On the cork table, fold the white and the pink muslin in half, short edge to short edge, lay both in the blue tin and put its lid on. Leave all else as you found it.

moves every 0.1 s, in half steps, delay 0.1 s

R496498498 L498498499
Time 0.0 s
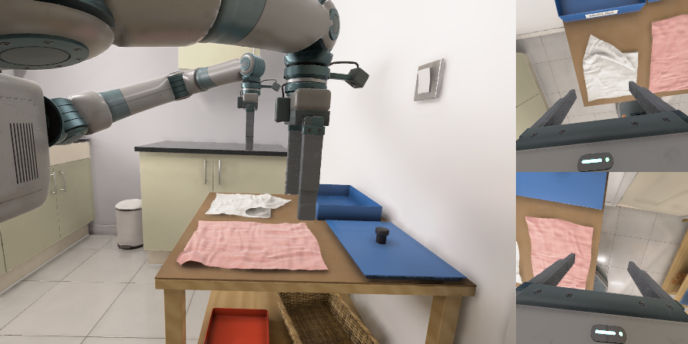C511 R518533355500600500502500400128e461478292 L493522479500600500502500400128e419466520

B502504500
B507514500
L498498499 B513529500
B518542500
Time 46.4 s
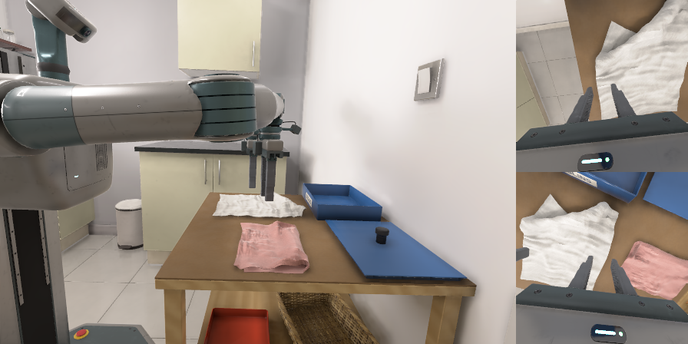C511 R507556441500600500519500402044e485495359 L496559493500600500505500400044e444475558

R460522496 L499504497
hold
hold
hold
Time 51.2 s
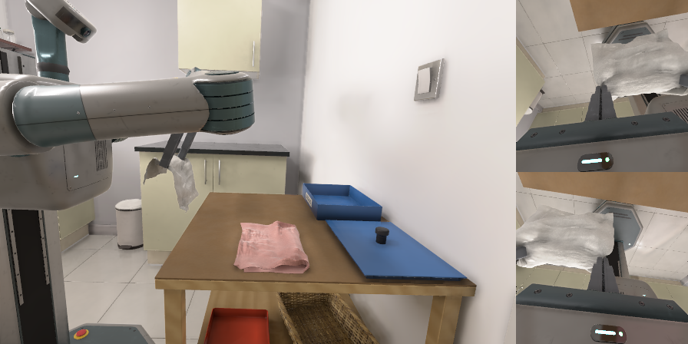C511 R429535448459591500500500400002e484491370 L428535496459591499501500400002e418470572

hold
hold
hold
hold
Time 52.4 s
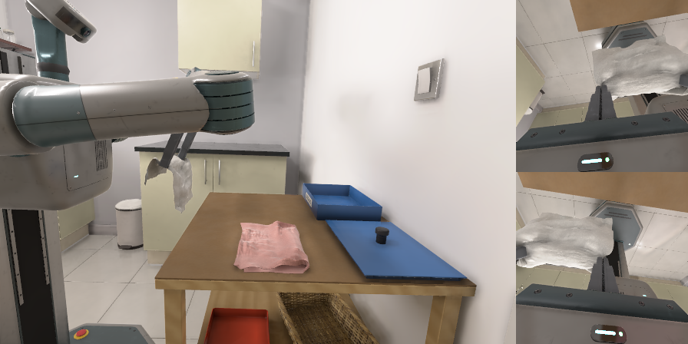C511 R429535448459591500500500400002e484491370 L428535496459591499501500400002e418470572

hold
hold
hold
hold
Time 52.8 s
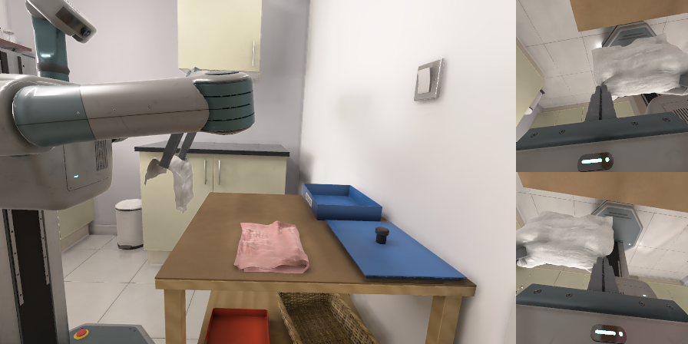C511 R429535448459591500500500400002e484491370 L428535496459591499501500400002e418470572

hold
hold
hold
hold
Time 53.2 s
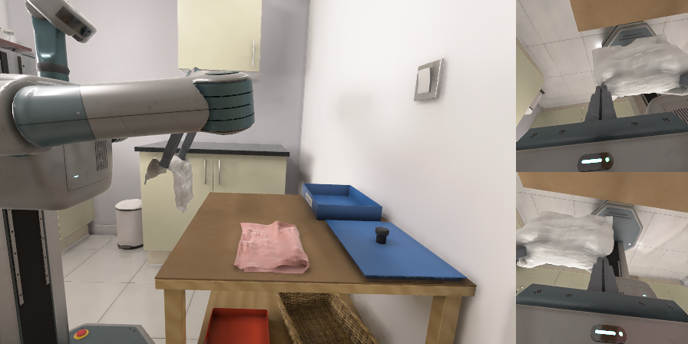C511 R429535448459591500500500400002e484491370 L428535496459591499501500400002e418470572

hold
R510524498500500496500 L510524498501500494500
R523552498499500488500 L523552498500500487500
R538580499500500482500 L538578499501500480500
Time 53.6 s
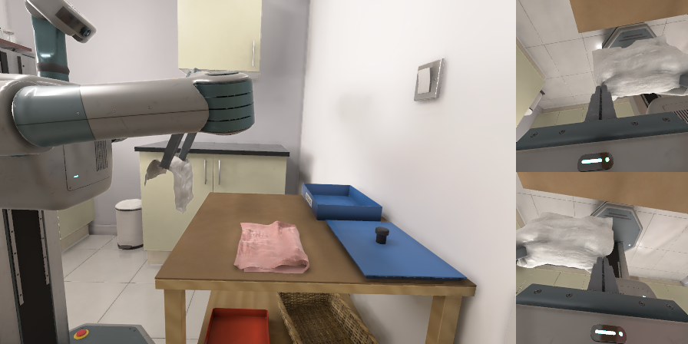C511 R430537448460592500500500400002e484491370 L429537496461592499501500400002e418470572

R552590498501500476500 L551588500501500476500e514530502
R565588498500500471500 L564588500500500471500
R576580499501500470500 L576580499501500470500
R588568498500500467500e502502487 L589568499500500467500
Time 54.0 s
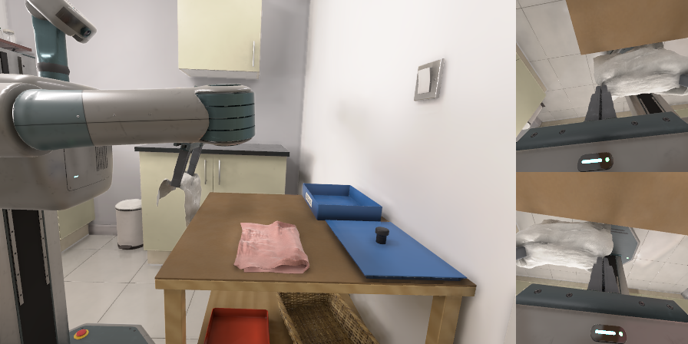C511 R439552448472596500500500400002e485496369 L438552496473596499501500400002e421475573

R598558499500500467500e501498489 L600556499500500469500
R609544499500500471500e502498483 L610542502500500471500
R615534500501500476500e502504483 L617532501501500476500
R623524499502500483500e501502479 L623522502502500481500
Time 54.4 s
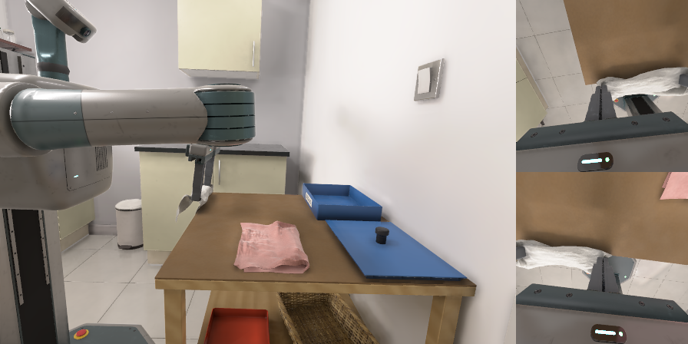C511 R456562448489599500500500400002e485497367 L455562496490599499501499400002e425479572

R627518499502500487500e501504485 L626516501502500487500
R629512500501500489500 L629510500501500489500
R627512499500500491500 L628508502500500491500e552498465
R623510499500500491500 L623506502500500491500e554498462
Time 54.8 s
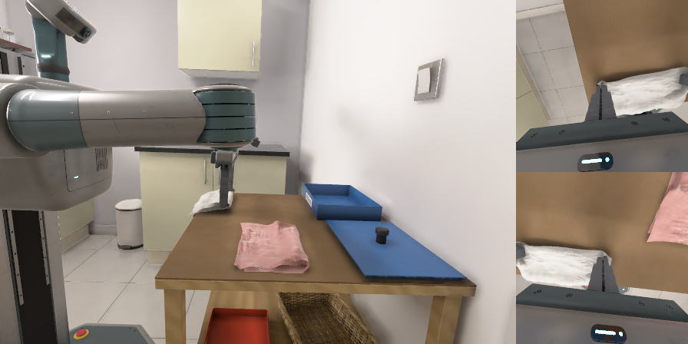C511 R478565448496600500500500400002e485498364 L477565496496600500501500400002e433479567

R614508499 L615506500e555498460
R598508499 L599506501e549504463
R580506499502500496500 L582504500500500496500e543504465
R549504499 L551502500
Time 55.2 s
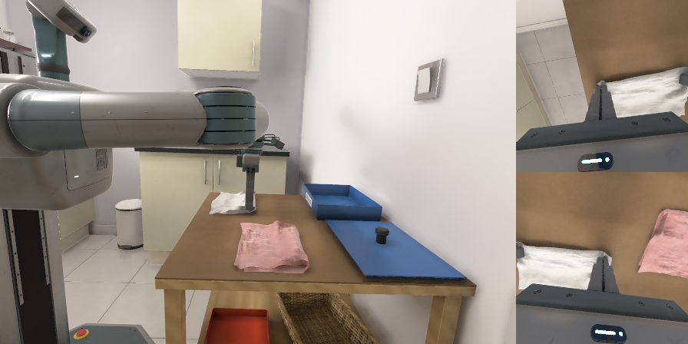C511 R497567448498600500500500400002e485498364 L496567497499600500501500400002e442479560

hold
R505498498
hold
hold
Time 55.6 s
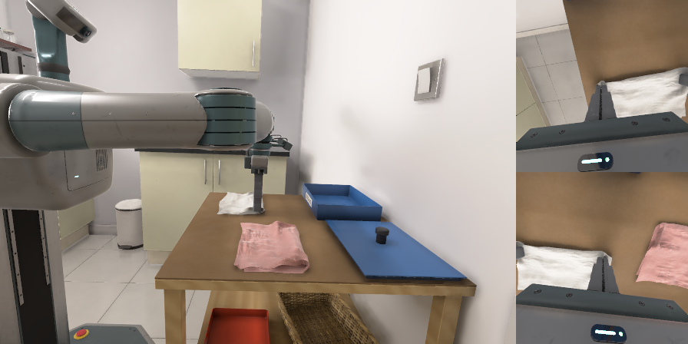C511 R501567448499600500500500400002e485499365 L501567497500600499501499400002e445479558

L499498497
R496498498500500500532 L499498497502500501532
R497500496498500499500 L499500497
R497482496 L499484497
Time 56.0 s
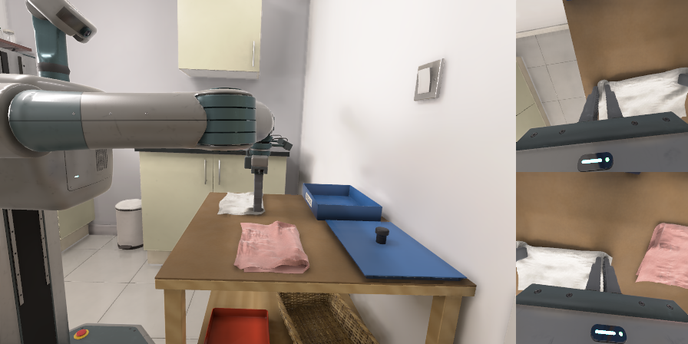C511 R501567448499600500500500400022e485499364 L501567496500600500501500400031e445479558

R499450497 L499452497
R504426478501500494500 L506428478501500494500
R513424444501500485500 L514422447501500485500
R524442409501500476500 L522442413502500477500e529460458
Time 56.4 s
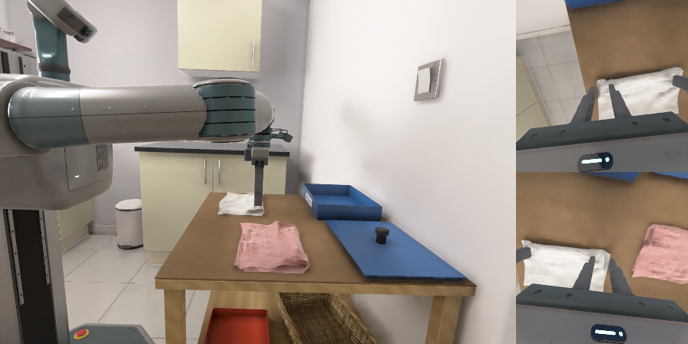C511 R502560447501600500500500400034e485495364 L502560495502600500501500400034e445477558

R531464384501500470500 L531462389501500470500e543464443
R537480373500500467500 L536482380500500467500e552470434
R536488371501500465500 L537490378499502464500e554476429
R536490371499500464510 L537490378499502464510
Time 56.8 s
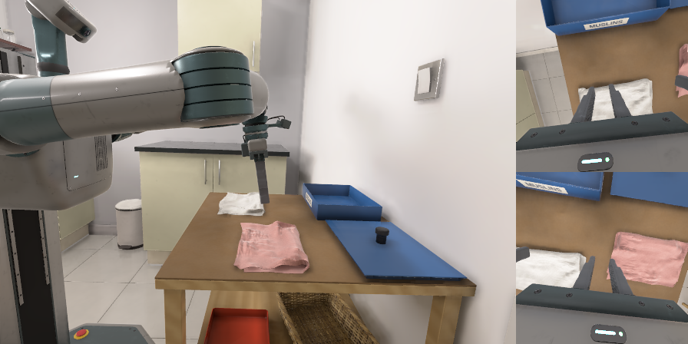C511 R508554428519598500500500400034e483489346 L507554477519598501501501400034e450470549

R534490370499500464500 L535490377499500464500
R536490371499500464500 L535490377499500464500
R536492369499500466500 L536492375499500464500e560490398
R536492369499500466500 L537492378499502464500e557492392
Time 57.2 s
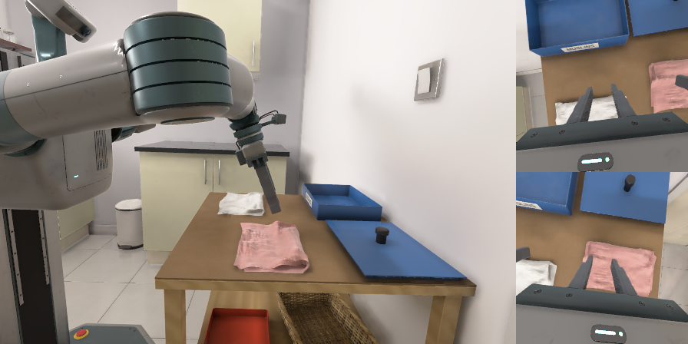C511 R514552406539592500501500400044e478487324 L513553457539592501501501400044e460466535

R536490371500500467500 L537492378499502464500e555496385
R536496371500500467500 L536496380500500467500e554506384
R536504371500500469500 L537506378500500469500e553518377
R532520382499500475500 L534518388499500475500e547530385
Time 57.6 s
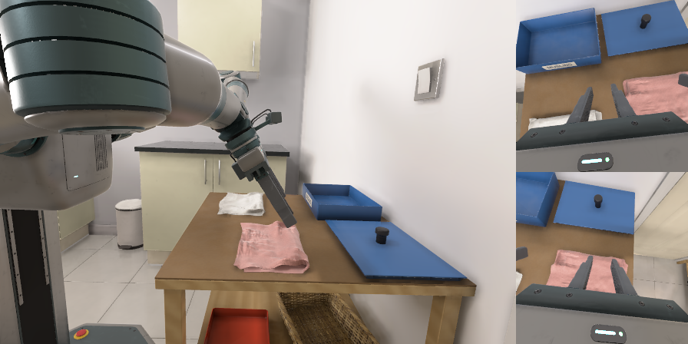C511 R520552384557582501501500400044e468490303 L520552436556583501501501400044e469465516

R526530404499500484500 L527532407499502484500e538536403
R518530435 L517530437
R508518466 L508520469500500496500
L503506490499500497500
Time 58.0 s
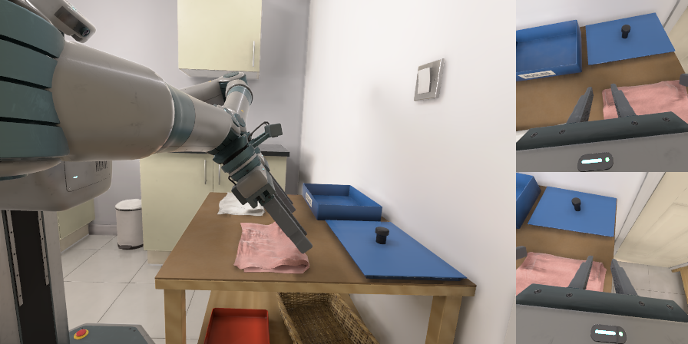C511 R525557368564577500501500400044e457496288 L524557420563578501501501400044e476470498

hold
R498498504
hold
hold
hold
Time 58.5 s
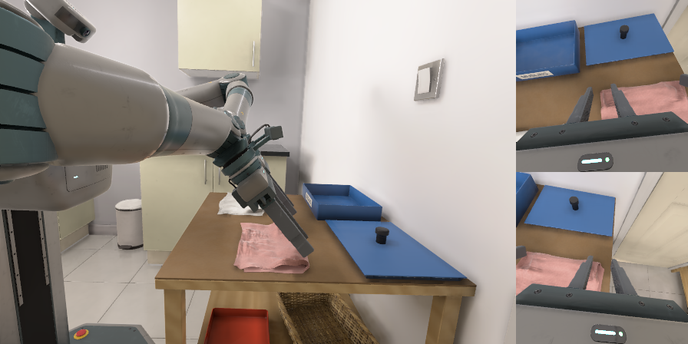C511 R525557367564577500501499400044e456497286 L525558420564577501501500400044e477471497

L497498505
R497496505
L497498505
hold
hold
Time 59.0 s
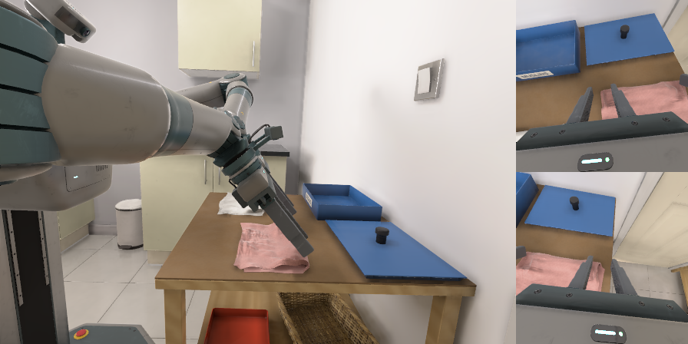C511 R525557367564577500501499400044e456497287 L525558420564577501501500400044e477471497

hold
R500518504502502496500 L501516498499502497500
R501538507501504494500 L506534496500504496500
R500554509501504494500 L507550495499504493500
R500552509501504494500 L509548495499504493500
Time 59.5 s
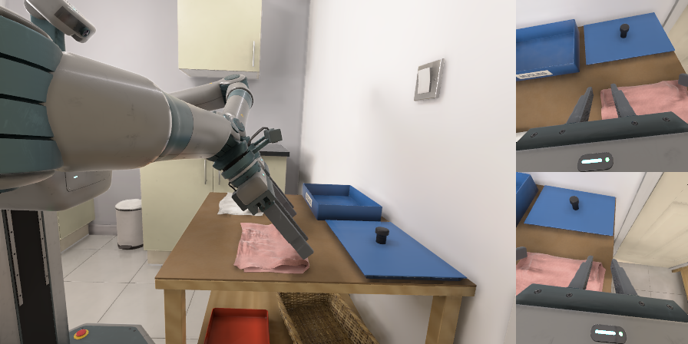C511 R525559368565576500500500400044e457499287 L525560420565576500500500400044e477473497

R499542506 L504542497
R498530504499502497485 L501528498499502497485e507522495
R497516505 L499516497
R498506508500500500478 L499506497500500500478
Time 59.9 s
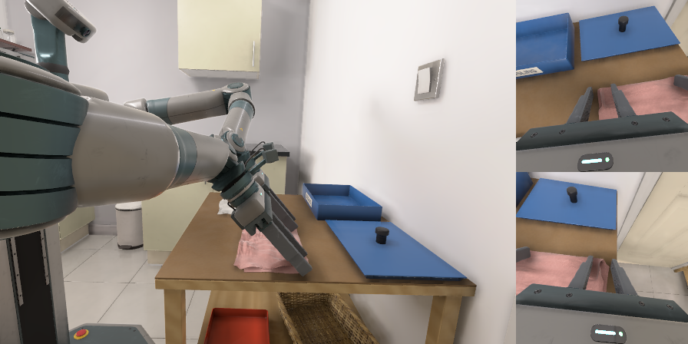C511 R525568369567574499498500400037e458504289 L526568419567574499498500400037e479479496

R498506508 L497506496
R499506506499500502492 L499506497502500501492
R498506508499500502492 L498506495502500501492
R497506505 L498506499
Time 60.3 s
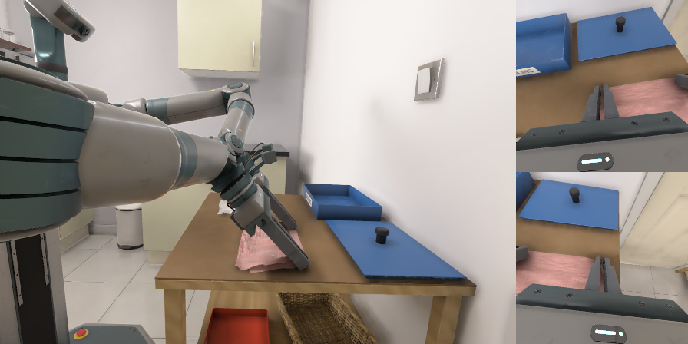C511 R525568370568574500498501400008e459505290 L526568417567574498498499400007e479479494

R498504504 L500504500
L499502502501500503495
R497502501
hold
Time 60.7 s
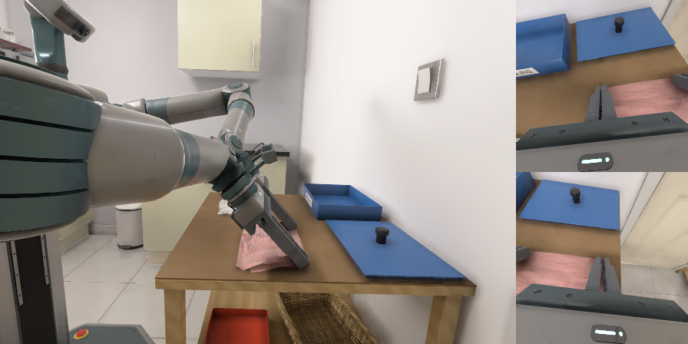C511 R525568371568574499498501400007e460505290 L526567416567574498498500400003e480479493

hold
R497502501499500502497
hold
hold
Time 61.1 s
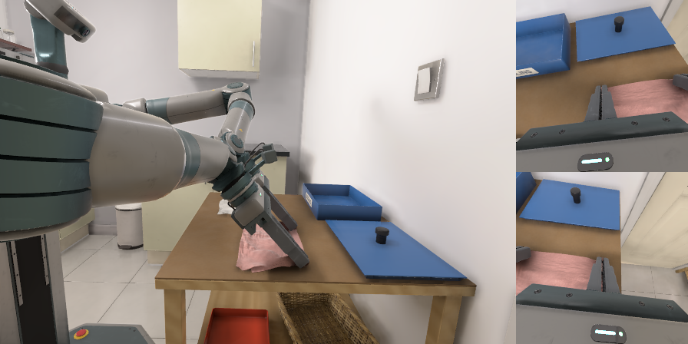C511 R525567371567574500498501400003e460505290 L526567416567574498497499400003e480479494

L497500505
R499502497497502501497
hold
hold
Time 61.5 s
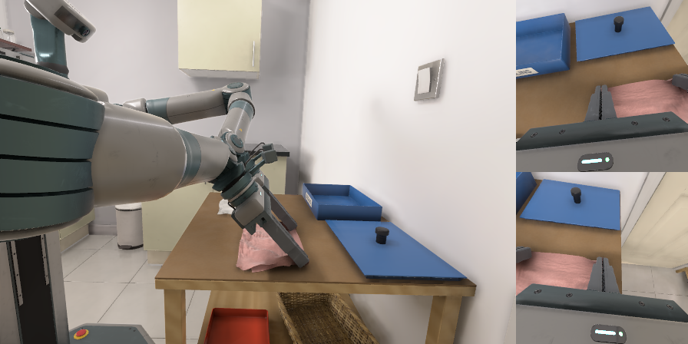C511 R525567372567574499498501400002e460505291 L526567416567574497497499400002e480479494

hold
R496472500 L497472505
R496442505 L496442509e488460507
R498410519 L499410521e479438521
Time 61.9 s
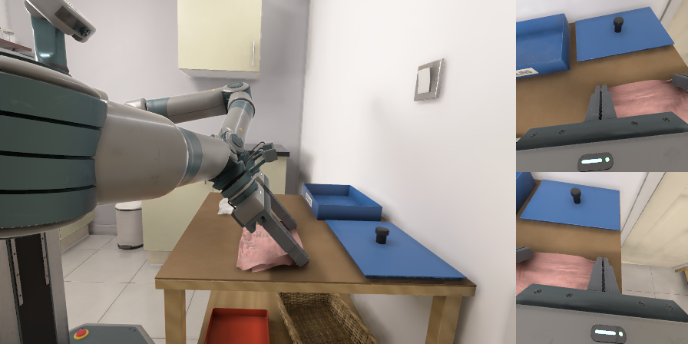C511 R525566372567574499498501400002e460504291 L526566416567574497497499400002e479479494

R499394535 L498396537e471428537
R504392557 L504392560e462428560
R509396573500500500500 L509396578500498500500
R514400587 L512400590
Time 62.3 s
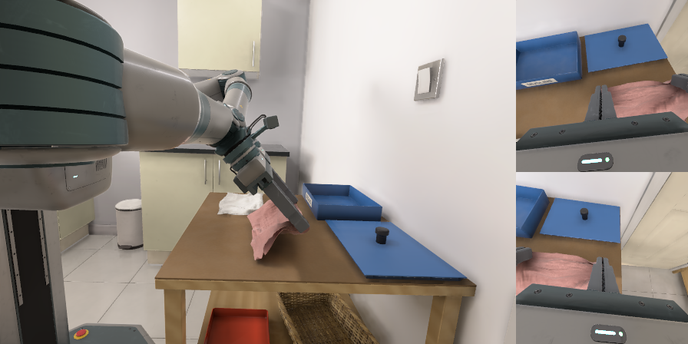C511 R526550378567574499498501400002e463495295 L526549422567574498497500400002e475467500

R515402594500498500500e542434584 L513404597
R514410600 L514412604
R515422607 L515426612503498499500
R517444617 L517446621e442488601
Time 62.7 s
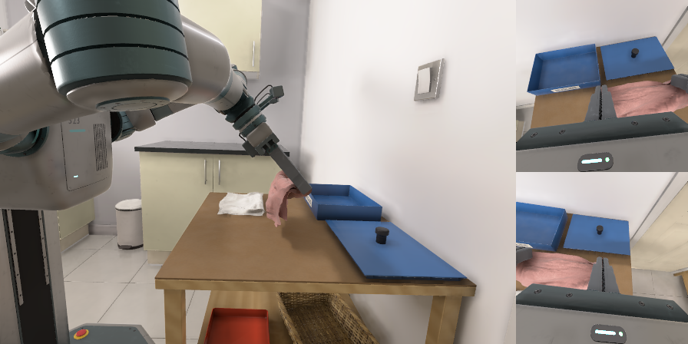C511 R529534394567574500499501400002e470484308 L529534438567574498498499400002e467459516

R518464624 L518464629e442502601
R520484629 L518486633e442514601
R518498629 L516500632500498500500e443526599
R518508629 L515512634e445538596
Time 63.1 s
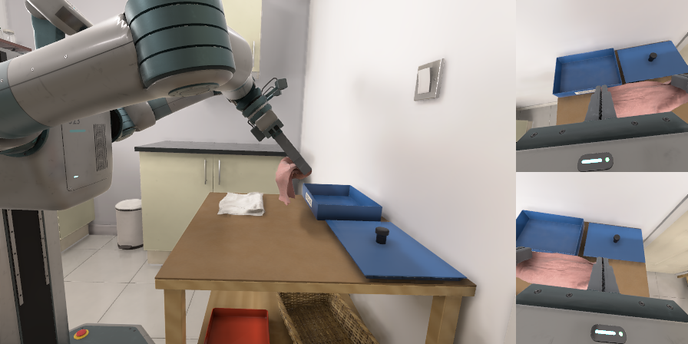C511 R532529415567574500499501400002e477479328 L533529459567574499498500400002e457458534

R518514629498498499500 L516516632e443540590
R518514629 L516518632e445544582
R517516626 L516516628e444540575
R514512609 L514514613503498499500e450534562
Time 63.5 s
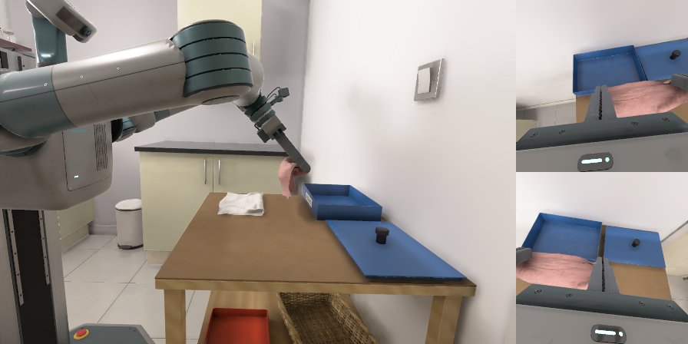C511 R536531437567575499499500400002e482480350 L536532481567574498499499400002e447464550

R511510587 L512510590
R506504552 L506504556
hold
hold
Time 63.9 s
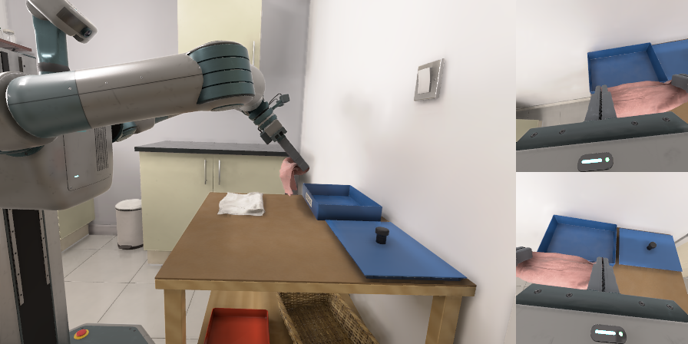C511 R538533451567574499499500400002e483481366 L538534495567574499499500400002e439469559

hold
hold
R499498497500500500500
hold
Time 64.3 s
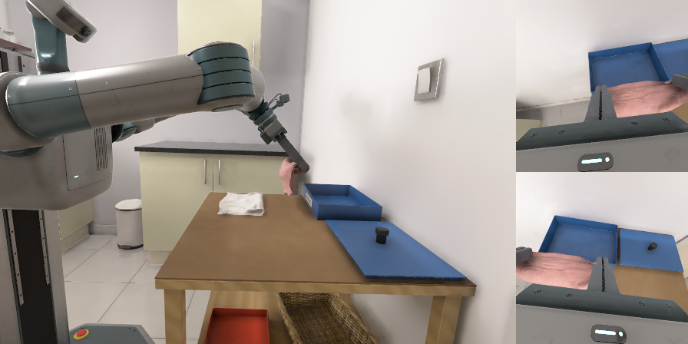C511 R538533452567574500500500400002e483482367 L538534496567574499499500400002e438469560

R498498495 L498498499
hold
R507502495 L507502499
R531514495 L529514499
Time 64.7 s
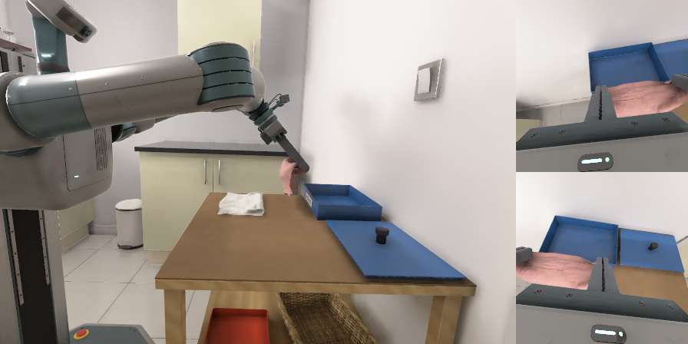C511 R538534452567574500500501400002e483482367 L538534496567574499499500400002e438469560

R558528495 L558530499
R584544496 L584544496
R602550496 L602552496e565526452
R608552497 L608552497e572528442
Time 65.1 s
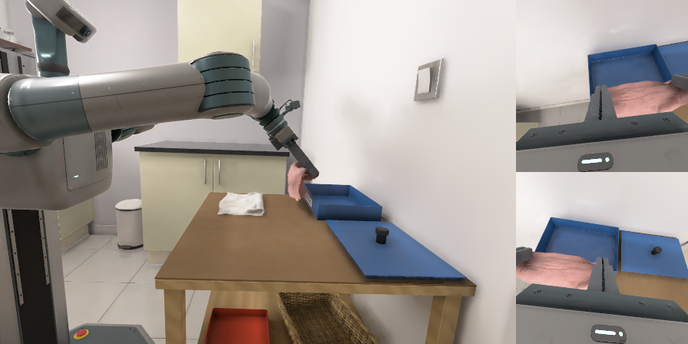C511 R548539452567575500499500400002e483485368 L548539496567575499499500400002e444472557

R611548496 L609548499e568530442
R608544497 L607544498e570536438
R608542497 L606542498e570540434
R605542495 L605544499e570544429
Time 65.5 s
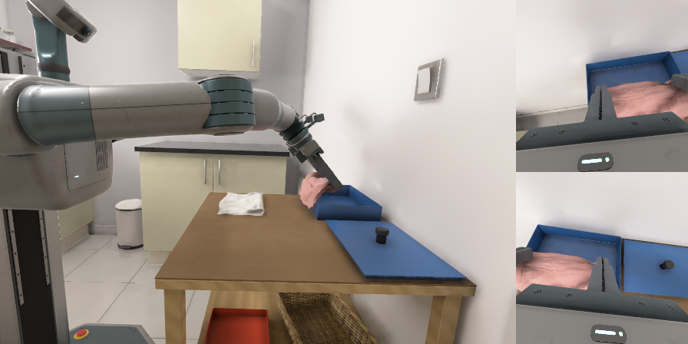C511 R567548452566575500500500400002e484493375 L567548496566575500499500400002e455476547

R596548495 L597548498
R580554494 L581556497
R563562495 L561562498
R541562493 L539564497
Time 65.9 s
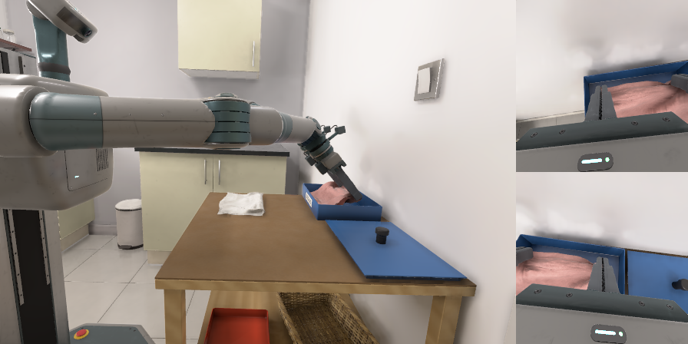C511 R583557452566575500500500400002e482500386 L583557495566575500499500400002e464483537

R525554494499500497530 L523554498501500498530
R509532495 L511534496
R503512495
hold
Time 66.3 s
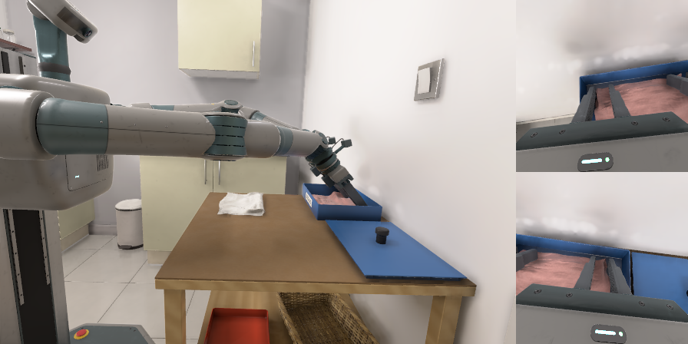C511 R588565452567574500500500400032e480507393 L587566496567574500499500400032e468490533

hold
hold
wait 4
L497496496
R495496493 L496496494
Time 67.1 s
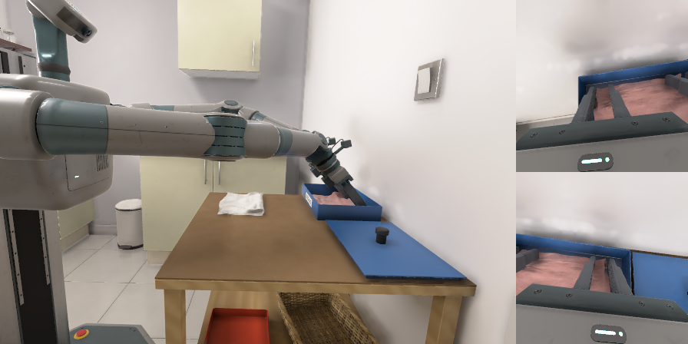C511 R588565452567574500500500400032e480508393 L587566495567574500499500400032e469491532

R493496492
hold
L497496496
hold
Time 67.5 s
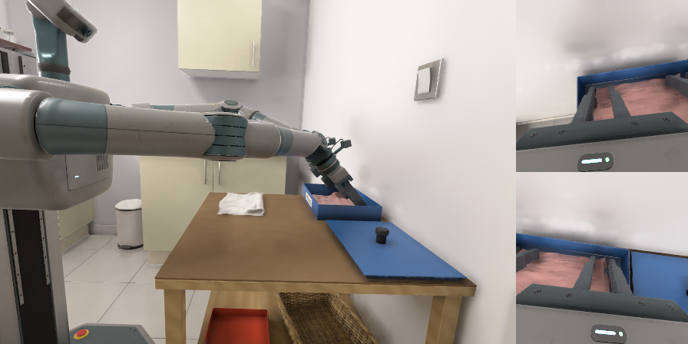C511 R587565451567574500500500400032e480507392 L587566495567574500499500400032e469491532

hold
R497468496 L498468499e502482492
R495440497 L496438498
R482412496 L483408498
R465406494 L465404499499498502500
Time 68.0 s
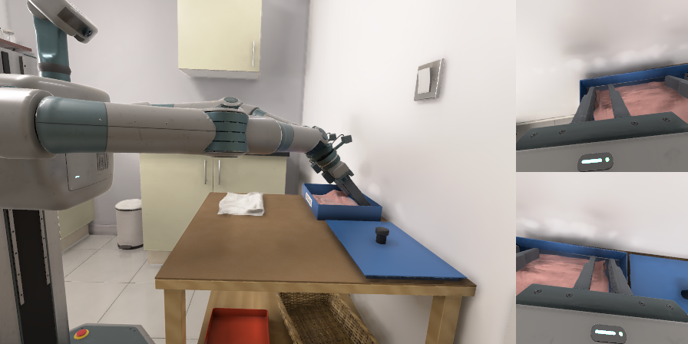C511 R587560451567574500500500400032e481505391 L587560495567574500499500400032e468488532

R435430493 L435428502
R408462493501500503500 L408460502e453464555
R385488489 L386488503e447472563
R376496489 L377496503501500503500e441478567
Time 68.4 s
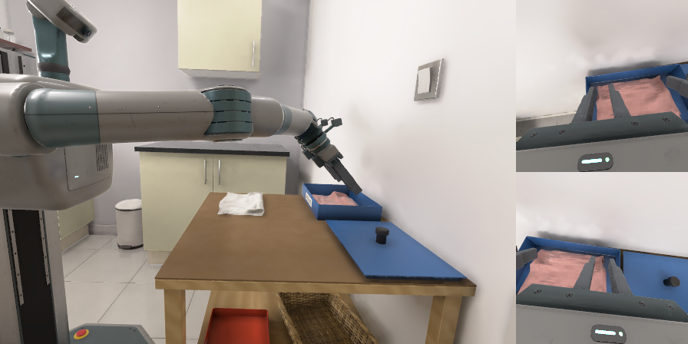C511 R576549450567574500500500400032e483496381 L576549495567574500500500400032e462480539

R371498487 L370500502e439486566
R370500489500500504512 L368500503500500504512e438492564
R370500489 L368500503e437496561
R369500490 L369500504e440498555
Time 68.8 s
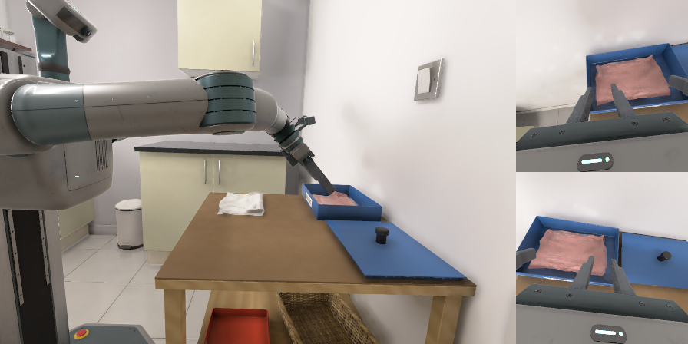C511 R555549449567575500500500400044e484492369 L555549496566575500500500400044e451476551

R367500489e501496474 L370500502e438502555
R367500489498500504500 L370500502498498504500e440504551
R370502489 L368502503e439508548
R370504489500500504500 L369502504e438508546
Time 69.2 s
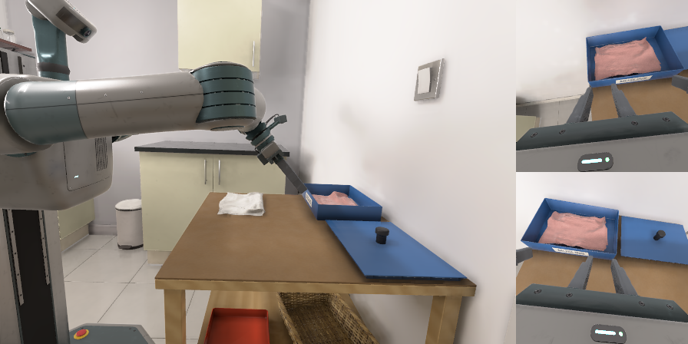C511 R533549448566575500500500400044e484490363 L533549497566576500501500400044e440476561

R372514489 L372512503501500503500
R376526491 L377526503501500503500
R396538494 L395538501
R419544494499500502500 L418544500
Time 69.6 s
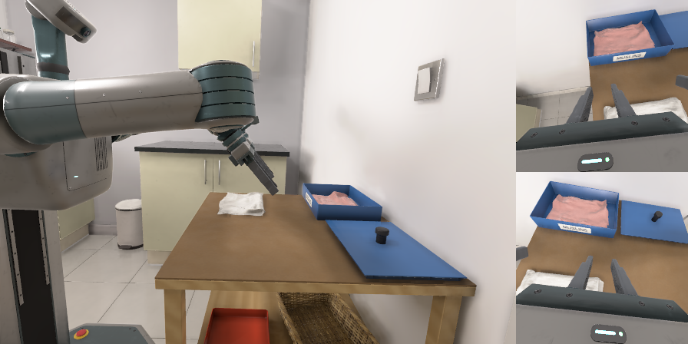C511 R512551446565576501500501400044e484490363 L512551498565576500501500400044e430478569

R451536496 L449532500
R473520496 L474518499
R490506497499500502500
hold
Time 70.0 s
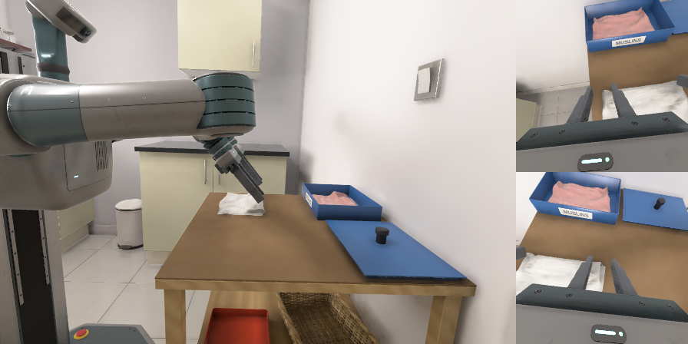C511 R504557446565576500500500400044e485493365 L504557498565576500501500400044e426483572

hold
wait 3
R500498500 L501498498
hold
hold
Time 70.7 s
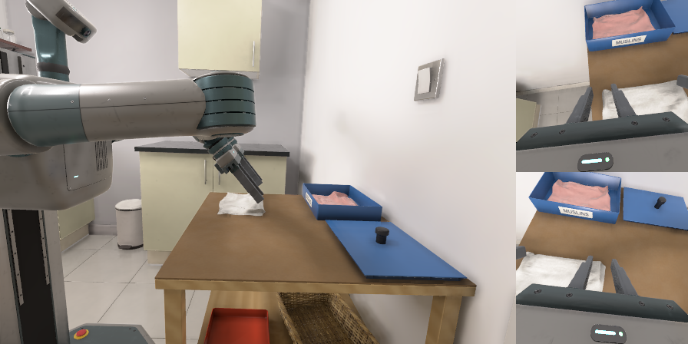C511 R504557446564577500501500400044e485493365 L504557498564577500501500400044e426483572

L498498499
R499498497
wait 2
R499518497501500498500 L499518493501500498500e514504494
R502536496500500496500 L502538487500500496500e521516493
R502552496501500494500 L501552485501502494500e528526489
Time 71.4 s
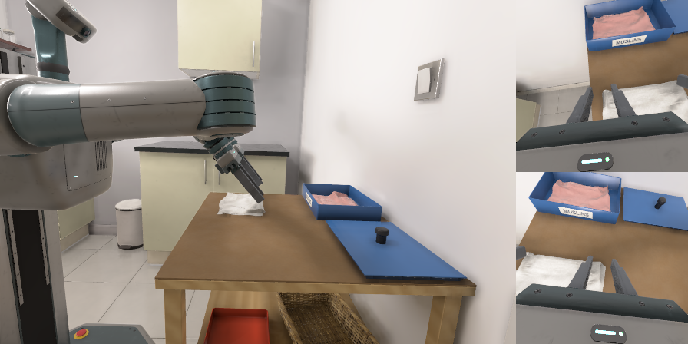C511 R504558446564576500501500400044e485493365 L504557498565576501501500400044e426483572

R502552496501500494500 L502552486
R499540497 L501542489
R496530498501500498485 L499530493501500498485e514530498
R497516501 L498516495
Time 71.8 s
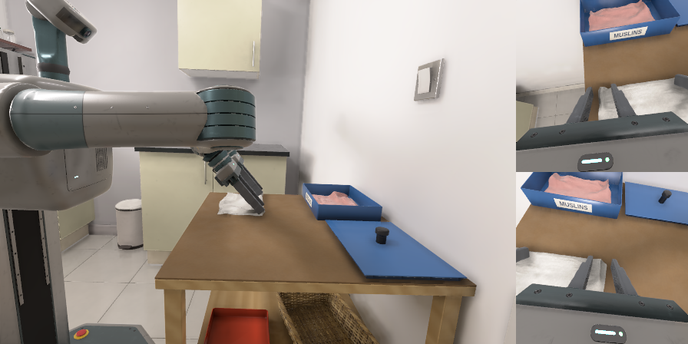C511 R505566446567574500500500400044e485499366 L505566496566575500500500400044e431488571

R498506504500500500484 L496506494500500500485
R499506506 L497506492
R499506506499500502492 L499506493502500501493
R499506506499500502492 L500506491502500501493
